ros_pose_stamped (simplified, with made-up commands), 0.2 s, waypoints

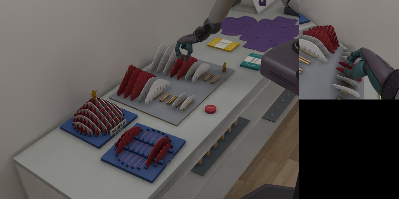R 626 162 154, 14 6 -99, 92 37 15, 17, tips 15 31 124, 24 63 125, 7 63 125, -9 40 66, -21 39 59. Base. Camera -657 1034 997, 73 -38 -57, -51 -86 -7
pose: {position: {x: 0.6263, y: 0.1623, z: 0.1536}, orientation: {x: 0.559, y: 0.826, z: 0.063, w: 0.041}}
gripper: {position: 0.0166}
thumb: {thumb_x: 0.0148, thumb_y: 0.0311, thumb_z: 0.1242}
index: {index_x: 0.0235, index_y: 0.0626, index_z: 0.1254}
middle: {middle_x: 0.0065, middle_y: 0.0627, middle_z: 0.1251}
ring: {ring_x: -0.0095, ring_y: 0.0403, ring_z: 0.0661}
little: {little_x: -0.0210, little_y: 0.0393, little_z: 0.0593}
base: {forward: 0.0000, left: 0.0000, turn_left: 0.000}

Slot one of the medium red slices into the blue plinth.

pose: {position: {x: 0.6924, y: 0.0941, z: 0.1341}, orientation: {x: 0.564, y: 0.824, z: 0.053, w: 0.021}}
gripper: {position: 0.0165}
thumb: {thumb_x: 0.0149, thumb_y: 0.0315, thumb_z: 0.1242}
index: {index_x: 0.0232, index_y: 0.0627, index_z: 0.1250}
middle: {middle_x: 0.0065, middle_y: 0.0628, middle_z: 0.1251}
ring: {ring_x: -0.0095, ring_y: 0.0404, ring_z: 0.0662}
little: {little_x: -0.0216, little_y: 0.0393, little_z: 0.0586}
base: {forward: -0.0003, left: 0.0003, turn_left: 0.000}
